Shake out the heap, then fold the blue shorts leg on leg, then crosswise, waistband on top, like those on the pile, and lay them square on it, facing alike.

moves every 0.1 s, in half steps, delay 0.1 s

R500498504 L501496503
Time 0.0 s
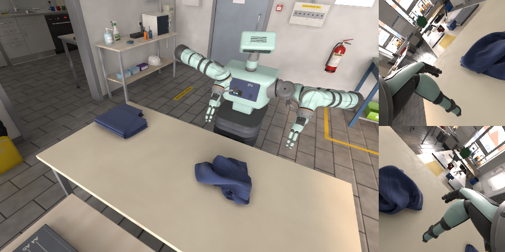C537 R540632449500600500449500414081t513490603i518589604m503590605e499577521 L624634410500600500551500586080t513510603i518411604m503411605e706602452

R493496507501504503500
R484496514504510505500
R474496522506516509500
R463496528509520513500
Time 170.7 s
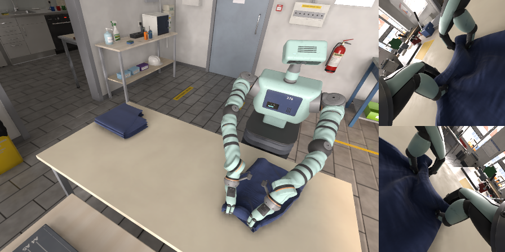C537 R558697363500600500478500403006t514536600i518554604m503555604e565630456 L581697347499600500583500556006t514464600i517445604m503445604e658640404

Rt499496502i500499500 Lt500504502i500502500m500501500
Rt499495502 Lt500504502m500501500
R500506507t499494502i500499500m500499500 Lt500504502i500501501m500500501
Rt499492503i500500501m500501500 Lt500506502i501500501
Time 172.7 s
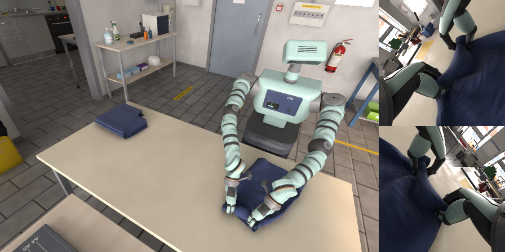C537 R558697363500600500478500403003t514537601i518552605m505552604e565630456 L581696347499600500583501556003t514465602i519449604m504449604e657639404

Ri499477489 Li497523489m500512495
Lt504470481i498523489
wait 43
R500492507 L507492504
R503476509 L507476507500500500500
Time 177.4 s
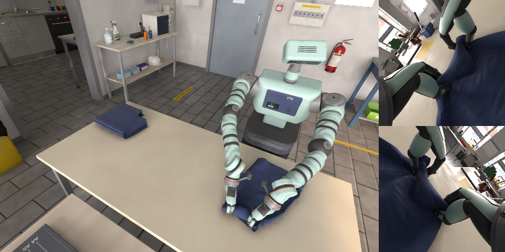C537 R558697363500600500478500403002t514538601i517553605m505552605e564629456 L581696347500600500583500556003t514465602i518449604m504449604e659640403

R507456512 L510458511499500502500
R510442518 L514442516496500502500
R514436523 L518438521497500505500
R515436524 L518440521498500503500t504469481
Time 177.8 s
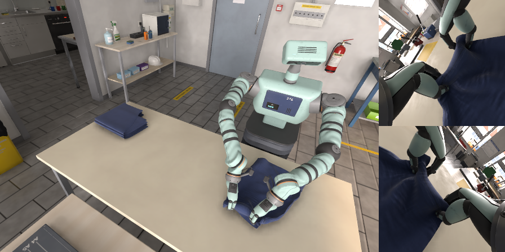C537 R559688365500600500478500403003t513538601i517553605m505552605e557618459 L582687349498600498583503556003t514465602i518449604m504449604e669639398

R515440524 L515442521498500503500
R515444524 L516444522498500503500
R517446525 L520444525498502503500i499524489
R519446529500502500500 L522446528500502504500
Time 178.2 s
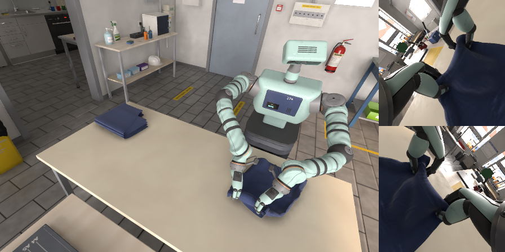C537 R563675369500600500478500403002t513538601i517553605m505552605e552607462 L586675353495600496583506556003t514464602i518448605m504449605e678637394

R524448532 L524450532500502504500m500512494
R525450535501502498500 L526452533497502505500m500513494
R526454538501502498500 L527454536497502505500e538484489
R529460540 L528458537497502505500
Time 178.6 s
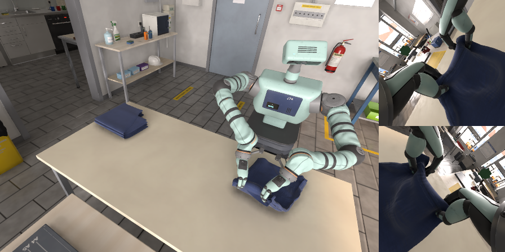C537 R568665376500600500476500403002t513538601i517553605m505552605e549597467 L591665360491599494583511554003t514464603i517448605m504449605e687634391

R531464541502502501500 L529462540497502505500
R531468541502504501500 L531468541497502505500
R527476536 L528476534498502506500
R520484527t504526484 L519482526
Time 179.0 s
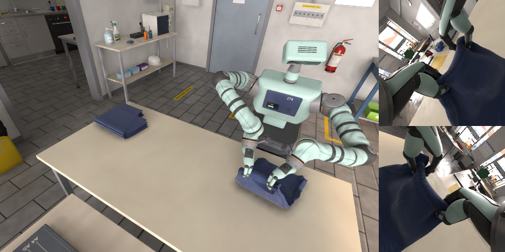C537 R574658385499600500474500403002t513538601i517553605m505552605e548589471 L597658368487599491583516553003t514464603i517448605m504449605e696633390

R509490515501500498500 L509490515
L501496506500500500500
hold
hold
